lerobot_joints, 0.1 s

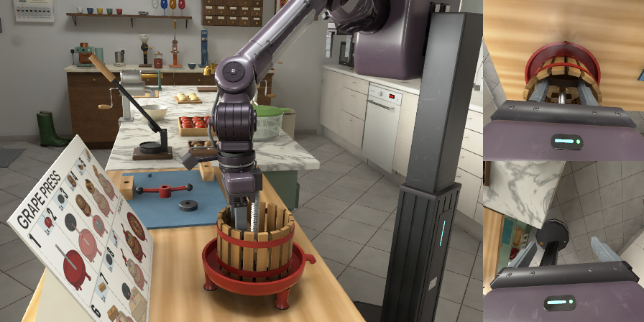R joints -36 137 51 117 -74 33 156, 421 -208 395, 0 0 -100, 0 -100 0, 110. L joints 67 120 -131 64 -39 34 103, -79 726 129, -3 -5 -100, 85 -53 0, 55. Torso joints 903. Base. Camera -629 1206 500, 72 -63 -31, -65 -76 3
{"right_j1.pos": -36.4, "right_j2.pos": 137.0, "right_j3.pos": 50.6, "right_j4.pos": 117.5, "right_j5.pos": -74.0, "right_j6.pos": 33.0, "right_j7.pos": 155.9, "right_grip.pos": 100, "left_j1.pos": 67.0, "left_j2.pos": 120.2, "left_j3.pos": -130.7, "left_j4.pos": 64.5, "left_j5.pos": -38.6, "left_j6.pos": 33.9, "left_j7.pos": 103.4, "left_grip.pos": 50, "t1.pos": 903.3, "forward.pos": 0.0, "left.pos": 0.0, "turn_left.pos": 0.0}

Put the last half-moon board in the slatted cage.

{"right_j1.pos": -36.3, "right_j2.pos": 136.8, "right_j3.pos": 50.5, "right_j4.pos": 117.6, "right_j5.pos": -74.1, "right_j6.pos": 32.9, "right_j7.pos": 155.8, "right_grip.pos": 100, "left_j1.pos": 70.1, "left_j2.pos": 118.9, "left_j3.pos": -134.6, "left_j4.pos": 62.9, "left_j5.pos": -37.2, "left_j6.pos": 33.6, "left_j7.pos": 104.0, "left_grip.pos": 38, "t1.pos": 903.4, "forward.pos": -0.1, "left.pos": 0.0, "turn_left.pos": 0.0}
